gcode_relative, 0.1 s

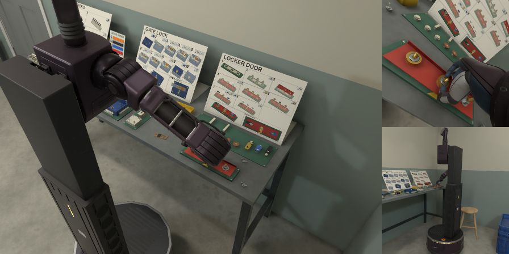R 330 -306 822, 1 0 -100, 100 -1 1, 13, tips 13 21 90, 15 57 92, 6 38 53, -8 36 48, -19 35 43. Base. Camera -409 -734 1803, 59 42 -68, 58 -81 0

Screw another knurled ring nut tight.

G91 G1 X0.2 Y-0.1 Z0.9 A0.0 B0.0 C3.0 S0.0
M100 (thumb) -1.9 -5.0 2.0
M100 (index) -0.9 5.0 2.0
